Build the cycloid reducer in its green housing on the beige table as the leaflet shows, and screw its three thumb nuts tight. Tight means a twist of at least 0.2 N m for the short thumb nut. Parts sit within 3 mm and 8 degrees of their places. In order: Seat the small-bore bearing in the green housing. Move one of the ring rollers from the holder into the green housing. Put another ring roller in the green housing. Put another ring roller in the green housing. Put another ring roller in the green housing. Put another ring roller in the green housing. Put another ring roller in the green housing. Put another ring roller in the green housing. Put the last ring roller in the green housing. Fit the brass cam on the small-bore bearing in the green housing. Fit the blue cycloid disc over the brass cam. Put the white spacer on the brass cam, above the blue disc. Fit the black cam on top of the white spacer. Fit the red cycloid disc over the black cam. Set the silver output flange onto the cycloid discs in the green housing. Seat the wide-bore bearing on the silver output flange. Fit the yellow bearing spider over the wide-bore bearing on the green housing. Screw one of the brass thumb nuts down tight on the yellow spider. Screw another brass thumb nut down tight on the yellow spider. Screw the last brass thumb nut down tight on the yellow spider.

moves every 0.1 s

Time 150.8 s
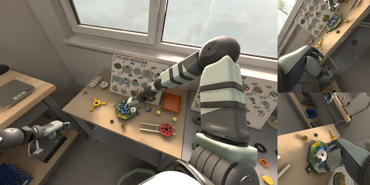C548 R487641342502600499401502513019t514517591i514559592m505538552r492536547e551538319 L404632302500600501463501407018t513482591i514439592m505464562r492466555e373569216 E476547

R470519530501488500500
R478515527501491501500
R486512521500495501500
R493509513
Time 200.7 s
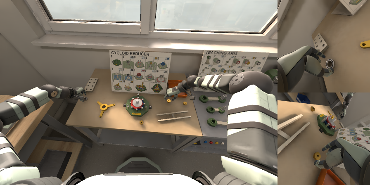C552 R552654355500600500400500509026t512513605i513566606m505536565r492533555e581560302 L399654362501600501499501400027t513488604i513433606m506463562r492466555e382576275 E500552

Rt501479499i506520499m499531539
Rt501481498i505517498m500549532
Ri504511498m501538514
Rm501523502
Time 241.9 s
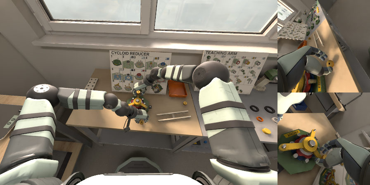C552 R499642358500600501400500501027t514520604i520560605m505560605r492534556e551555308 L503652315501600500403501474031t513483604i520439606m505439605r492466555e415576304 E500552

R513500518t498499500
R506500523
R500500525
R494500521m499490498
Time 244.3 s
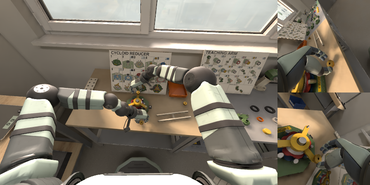C553 R493643362500600501400500501035t503512604i520560605m505560605r492534556e546561308 L503653315501600500403501474031t513483604i520439606m505439605r492466555e415575303 E500552

R511500475t511505500
R514499486t511509500
R517499499t503504500
R516500511t499501500
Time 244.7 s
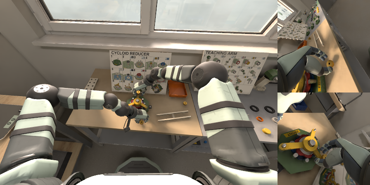C552 R499643358499600501400499500028t515520604i520560605m505561605r492534556e550555308 L503652315501600500403501474031t513483604i520439606m505439605r492466555e415576304 E500552

R512500519t498499500
R505499524
R499500525m498491499
R492499521m499490499
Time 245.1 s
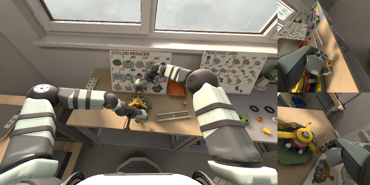C552 R499643367499600500400499500031t513519604i521565606m505561605r492534556e550564309 L503652315501600500403501474031t513483604i520439606m505439605r492466555e415576304 E500552

R486500511i498493499m500496499
R483499497m500501500
R484499486i500499500m500502500
R490498479
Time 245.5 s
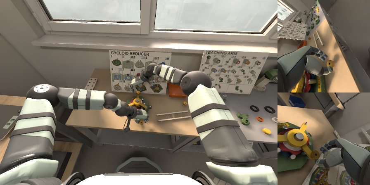C552 R492643366499600501400499501030t510517604i520560605m505560605r492534556e545566309 L503652315501600500403501474031t513483604i520439606m505439605r492466555e415575304 E500552

R497499475i500501500
R505500474
R511499476t511506500e513483497
R514498486t512509500
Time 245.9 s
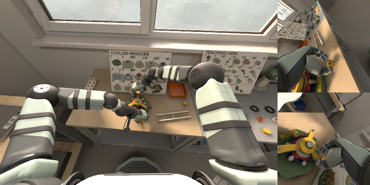C552 R495643357499600501400499500030t513518604i520560605m505560605r492534556e548556307 L503652315501600500403501474031t513483604i520439606m505439605r492466555e415576304 E500552

R517498500t503503500
R514501512t499500500
R507501518
R499500515
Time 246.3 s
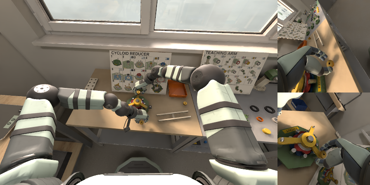C552 R499643362499600500400499500032t513519604i520561605m506566606r492534556e551559308 L503653315501600500403501474031t513483604i520439606m505439605r492466555e415576304 E500552

R492500507m499493499
R492499501m499493498
R495499499i500498500m500497499
Rm500501500
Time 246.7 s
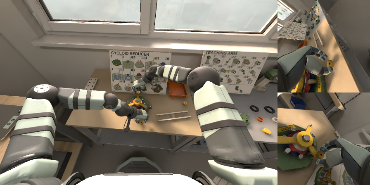C552 R496643363499600500400499501028t513519604i520560605m505559604r492534556e549561308 L503653315501600500403501474031t513483604i520439606m505439605r492466555e415576304 E500552

hold
R500499498
hold
Ri500501500
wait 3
R499499498
hold
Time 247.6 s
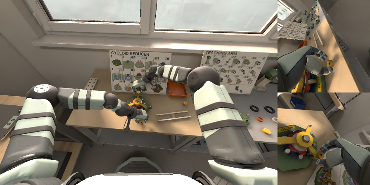C552 R496643363499600500400499501029t513519604i520560605m505560605r492534556e549561308 L503653315501600500403501474031t513483604i520439606m505439605r492466555e415576304 E500552

hold
hold
R502499499t500503500i500498500m500497500
Rt500506500i500494500m500494500
Rt500509500i500491500m500491500
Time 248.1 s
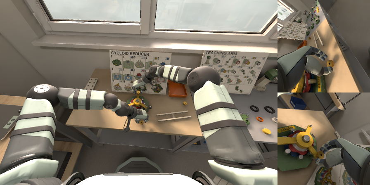C552 R496643363499600500400499501024t513521604i520558605m505558605r492534556e549561308 L503653315501600500403501474031t513483604i520439606m505439605r492466555e415576304 E500552

R501500498t500504500i500496500m500495500
Rt499500500i499500500m500499500
R501500498500502500500t501512496i499495498m500495497r500500499
R501500498500512500500t502524491i498489496m500489495r500500497
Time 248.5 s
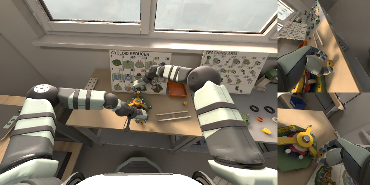C552 R496643363499600500400499502020t513523604i520555605m505555605r492534556e549560308 L503653315501600500403501474031t513483604i520439606m505439605r492466555e415576304 E500552

R500500498500524500500t504531486i498485495m499485493
R500499498500529500500t504529487
R500499499500530500500t506529487i498486495m499484493r500500498
R500499500500530500500t508529487r500500498
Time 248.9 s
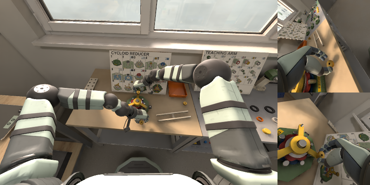C552 R496643363499600500408499538016t509525604i520553605m504555605r492534553e550552306 L503653315501600500403501474031t513483604i520439606m505439605r492466555e415576304 E500552

R500499499500530500500r500500498
R499499499500522500500
R499499499500514500500t511529487r500500498
R500499499500511500500
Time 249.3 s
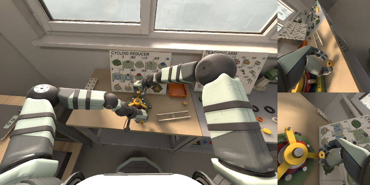C552 R496643362499600500425499566016t506525603i521552604m504555605r492534550e549547305 L503653315501600500403501474031t513483604i520439606m505439605r492466555e415576304 E500552

R500499499500511500500t514529487r500500498
R500499499500511500500
R500499499500510500500
R500499499500510500500t515529486i497487495m500483492r500501499
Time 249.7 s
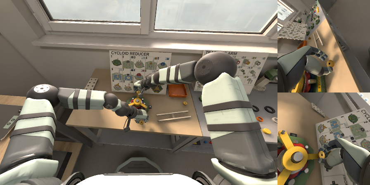C552 R496643362499600500435499576016t506525603i521552604m504555605r492534548e547546304 L503653315501600500403501474031t513483604i520439606m505439605r492466555e415576304 E500552

R500499499500511500500
R500499499500511500500t516530486
R500499499500497500500
Rt517530486i496487495r500501499
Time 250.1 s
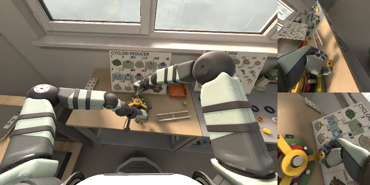C552 R496643362499600500442499581016t507525603i522552604m506555605r492535548e546545304 L503653315501600500403501474031t513483604i520439606m505439605r492466555e415576304 E500552

hold
hold
Rt517530486i496486495
Rt511519493i498491497m499489495
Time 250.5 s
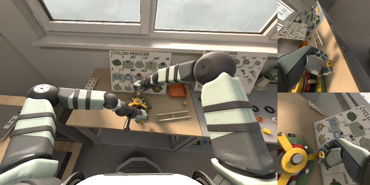C552 R496643362499600500438499579017t513525604i520553605m505555605r492536547e547546304 L503653315501600500403501474031t513483604i520439606m505439605r492466555e415576304 E500552

Rt502504499i500498499m500498499
Rt493498500i501501500m501500500
Rt493498500i500502500m501501500
Rt493499499i500502500
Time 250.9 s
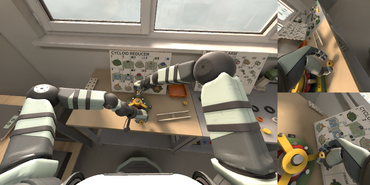C552 R496643362499600500439499579020t513522604i521554605m506557605r492536547e547546304 L503653315501600500403501474031t513483604i520439606m505439605r492466555e415576304 E500552

Rt494500499i500502500m500500499
Rt496497499i500505500m500503499
Rt499494500i500507500m500505500r500499504
Rt502495501i499505501r500498505
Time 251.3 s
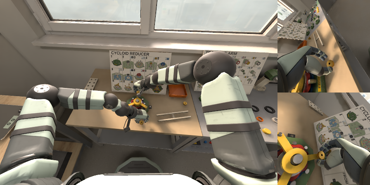C552 R496643362499600500439499579029t508519603i521560605m506561605r492535549e547546304 L503653315501600500403501474031t513483604i520439606m505439605r492466555e415576304 E500552

Rt504498501i499502501m500502501r500498505
Rm500499500r500499505
Rt502501500
hold
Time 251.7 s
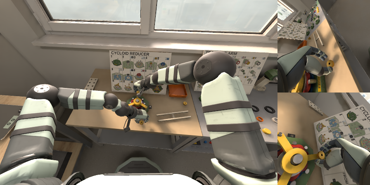C552 R496643362499600500439499579030t512518604i520560606m506561605r492533555e547546304 L503653315501600500403501474031t513483604i520439606m505439605r492466555e415576304 E500552

hold
L500505499
Rr500500501 L499510499
L499510499
L500507499
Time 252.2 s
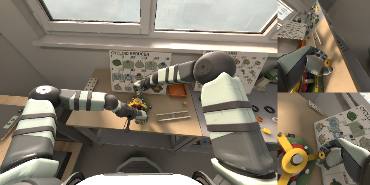C552 R496643362499600500439499579030t512518604i520560606m506561605r492533555e547546304 L502656315501600500403501474031t513483604i520439606m505439605r492466555e415578304 E500552

L501504499
hold
hold
hold
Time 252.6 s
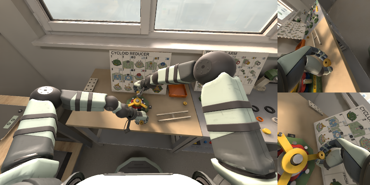C552 R496643362499600500439499579030t512518604i520560606m506561605r492533556e547546304 L503657315501600500403501474031t513483604i520439606m505439605r492466555e415578304 E500552

R501492499 Lt500497500i500505500m500503500
R503485498 Lt500495500i500506500m500505500
R514484496500499500500 Li500506500m500505500
R528488494500498500500 Lt500496500i500506500m500505500
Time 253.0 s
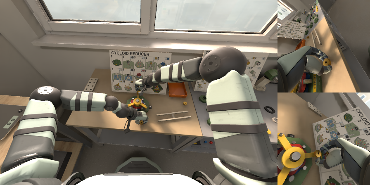C552 R500638362499600500438500579030t512518604i520560606m506561605r492533556e549542302 L503657315501600500403501474022t513479605i520444606m505443605r492466555e416578304 E500552

R543496493500497500500 Lt500496500m500505500
R551502492500496500500 Lt500501500i500501499m500503500
R555507491500496500500 Lt500495499i499503499m500501499
R555508490500496500500 Lt501490497i499505498m500502498r500500498
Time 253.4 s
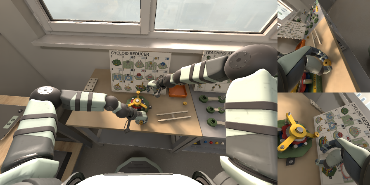C552 R521639359500600500434499575030t512518604i520560606m506561605r492533556e563539300 L502657315501600500403501474021t513479605i520446605m505445605r492466555e415578304 E500552

R555510490500496500500 Lt501486496i499506498m500504498
R554510491500496500500 L499498500t501488497r500500497
R554511491500496500500 L496491504i499507498
R554511491500496500500e534512491 L491484509m499505498r500500498
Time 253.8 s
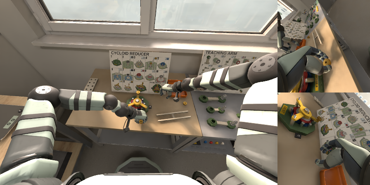C552 R544644355500600500430499571030t512518604i520560606m506561605r492533556e577541296 L501655316501600500403501474019t513477604i520446605m506445605r492466552e414577303 E500552

R554512491500496500500e532514491 L484476517r500500498
R553513491500496499500e528515491 L478472523
R551513491500496499500 L474471527r500500498
R549511491500496500500 L472472528
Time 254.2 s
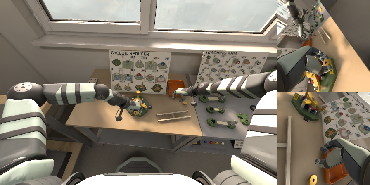C552 R566649352500600500426500567030t512518604i520560606m506561605r492533556e590547292 L492643327501600500403501474019t513477604i520446605m505445605r492466550e408570300 E500552

R542509493500497500500 L473474528r500500498
R534509494 L475478526
R522508496 L478486522
R512505497500499500500 L482494518r500499499
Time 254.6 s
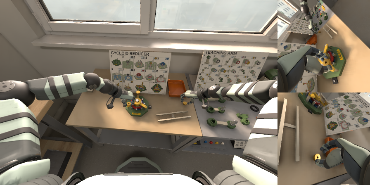C552 R579653350500600500424500565030t512518604i520560606m506561605r492533556e596552289 L482636337501600500403501474019t513477604i520446605m505445605r492466548e403564297 E500552

R505503498 L489502511
L495507504e501509502
L499506499e501508502
Lr500499499
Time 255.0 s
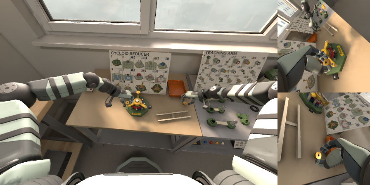C552 R580654349500600500424500565030t512518604i520560606m506561605r492533556e597553289 L480638339501600500403501474019t513477604i520446605m505445605r492465548e403566297 E500552

hold
hold
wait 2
R498499500
hold
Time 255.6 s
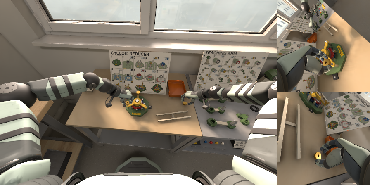C552 R580654350500600500424500565030t512518604i520560606m506561605r492533556e597553289 L480638339501600500403501474019t513477604i520446605m505445605r492464547e403566297 E500552

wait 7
L499499499
hold
hold
hold
L499500499
L499502499499500499500
L499503498
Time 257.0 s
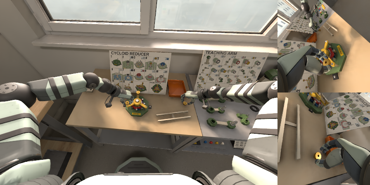C552 R580654350500600500424500565030t512518604i520560606m506561605r492533556e597553289 L480639339501600500403501474019t513477604i520446605m505445605r492464547e403566297 E500552

L499503499
L499502499
L500502499
L500502498
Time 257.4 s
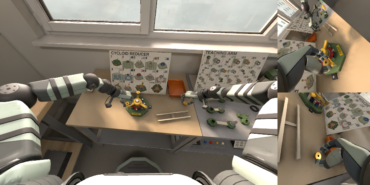C552 R580654350500600500424500565030t512518604i520560606m506561605r492533556e597553289 L480640339502600500403501474019t513477604i520446605m505445605r492464547e403567297 E500552

L499504498
L499503499
L499502499t500489497m501504499
hold
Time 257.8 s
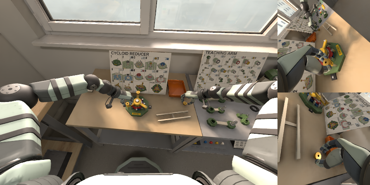C552 R580654350500600500424500565030t512518604i520560606m506561605r492533556e597553289 L480641339502600500403502474019t512477604i520446605m505445605r492464547e403568297 E500552

hold
L498499498500494501500t500495499i499504499m500503499
L497498496501487501500t501500500i500501500m499500500
L497498487501484500500t501501500i500499500
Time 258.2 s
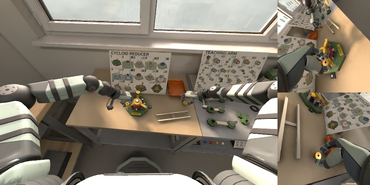C552 R579654350500600500424500565030t512518604i520560606m506561605r492533556e596553289 L480641338501600500407501463021t512477604i520445606m505442606r492464547e401567296 E500552

L500499480501484500500m499500499
L508500485500485500500t500502500i500499500
R499498498 L515500497500484500500t500502500i500498500m500504498
L514499512500484500500t500504500i500496500m500501499
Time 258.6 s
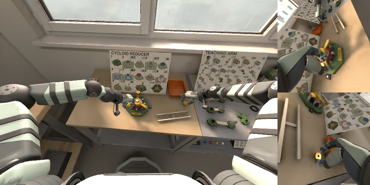C552 R580654350500600500424500565030t512518604i520560606m506561605r492533556e597553289 L484641335501600501418501443023t513479604i520444606m505442605r492464547e402567296 E500552

L507500520500484500500t500503500i500496500m500498500r500501503
L494500522500485500500r500501504e507504505
L484499519500485500500r500501504
L476499513501484500500t494496500r500501504
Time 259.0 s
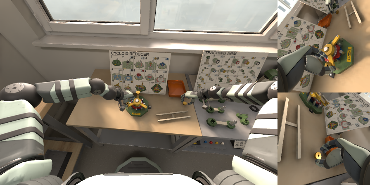C552 R579654350500600500424500565030t512518604i520560606m506561605r492533556e596553290 L481641343501600499432500426036t520489605i520440606m505440605r492465551e405568299 E500552

L474499506501484500500t492494500
L481500493500485500500t493491499
L490499481500485500500t498497500r500500502
L502499477500484500500t500499500m501499501
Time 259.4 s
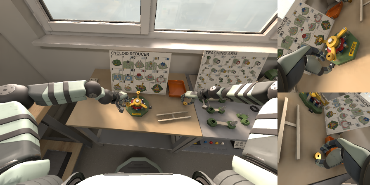C552 R580654350500600500424500565030t512518604i520560606m506561605r492533556e597553289 L475641339501600500451501413028t511480604i520438606m505440605r492466554e401567296 E500552

L513499479500484501500t501501500r500500502
L523500485500486501500
L527500492500486500500t501501500i501510499e542497521
L524500501500486500500i500511498m501505499e541500518
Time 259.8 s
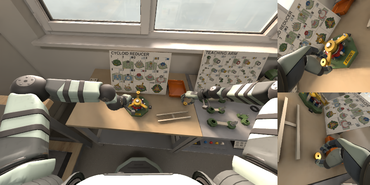C552 R580654349500600500424500565030t512518604i520560606m506561605r492533556e597553289 L483641335501600500472501404031t512481604i520440605m505435606r492466555e414564302 E500552

L516500510500485500500i500504499m500508498
L502499518500485500500i500499500m500504499
L490500519499485500500m500500499
L480500513500487500500m500499500
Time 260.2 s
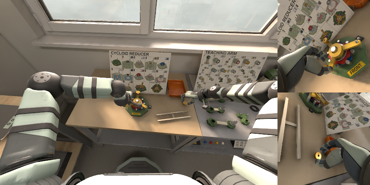C552 R579654350500600500424500565030t512518604i520560606m506561605r492533556e596553289 L484641342501600500494500400030t515483605i520440605m505441605r492466555e424564306 E500552

L475500503500491500500
L473500495t495496499
L476500489
L486499485501500500500t491490499e494491496
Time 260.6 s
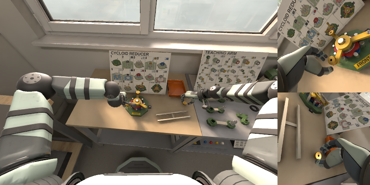C552 R579654350500600500424500565030t512518604i520560606m506561605r492533556e597553289 L475641340501600500500500400030t513482604i520440605m505440605r492466555e418563304 E500552

L499500482t498497499e506489500
L512499483t500500501e519488504
L519499487t501501500e528489506
L524499494i500502500e530491506
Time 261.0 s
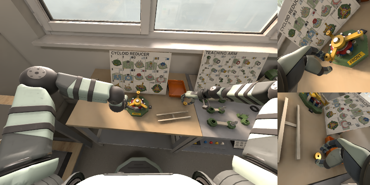C552 R580654349500600500424500565030t512518604i520560606m506561605r492533556e597553289 L479641335501600501500501400033t512481604i520431606m505439605r492466555e425557305 E500552

L526500500i501509499e530494505
L522500507i500511499e523492502
L513500512i500504500m501508499e513497501
L500499516500500500500i499500500e498501500
